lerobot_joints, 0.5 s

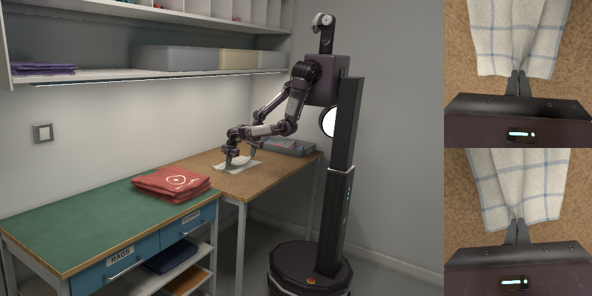R joints 66 10 -118 58 -46 -13 55, 513 -78 846, 16 -1 -99, 99 -5 16, 2. L joints 10 -3 -2 68 6 -68 -97, 528 199 846, 16 -1 -99, -99 5 -16, 2. Torso joints 940. Base. Camera -564 1828 1517, 55 -79 -28, -81 -58 3
{"right_j1.pos": 65.7, "right_j2.pos": 9.6, "right_j3.pos": -117.9, "right_j4.pos": 57.7, "right_j5.pos": -45.6, "right_j6.pos": -12.6, "right_j7.pos": 54.9, "right_grip.pos": 2, "left_j1.pos": 10.2, "left_j2.pos": -2.8, "left_j3.pos": -1.8, "left_j4.pos": 67.6, "left_j5.pos": 6.3, "left_j6.pos": -68.2, "left_j7.pos": -97.2, "left_grip.pos": 2, "t1.pos": 940.2, "forward.pos": 0.0, "left.pos": 0.0, "turn_left.pos": 0.0}

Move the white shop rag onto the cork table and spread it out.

{"right_j1.pos": 62.8, "right_j2.pos": 9.0, "right_j3.pos": -117.6, "right_j4.pos": 55.4, "right_j5.pos": -46.6, "right_j6.pos": -9.7, "right_j7.pos": 53.9, "right_grip.pos": 2, "left_j1.pos": 10.2, "left_j2.pos": -2.6, "left_j3.pos": -2.0, "left_j4.pos": 64.5, "left_j5.pos": 6.1, "left_j6.pos": -70.1, "left_j7.pos": -96.6, "left_grip.pos": 1, "t1.pos": 940.2, "forward.pos": 0.1, "left.pos": -0.1, "turn_left.pos": 0.0}
